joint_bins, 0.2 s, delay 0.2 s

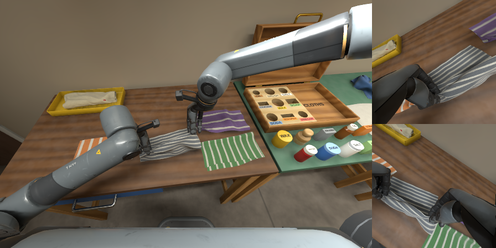R joints 114 56 -117 108 -71 46 -124, 436 -22 979, -47 8 -88, 88 17 -45, 0, tips 16 45 124, 24 56 126, 6 48 125, -13 47 121. L joints 10 50 -34 143 34 -103 82, 392 151 914, -31 -20 -93, -88 -30 36, 0, tips 15 -34 124, 24 -50 125, 6 -50 126, -13 -48 121. Torso joints 668. Base. Head 0 52. Camera 125 0 1415, 62 0 -79, 0 -100 0

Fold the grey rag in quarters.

123 122 130 117 132 130 122 0 128 128 128 128 128 128 128 128 128 128 128 128 123 126 127 128 117 132 125 0 128 128 128 128 128 128 128 128 128 128 128 128 128 128 128 128 128 128
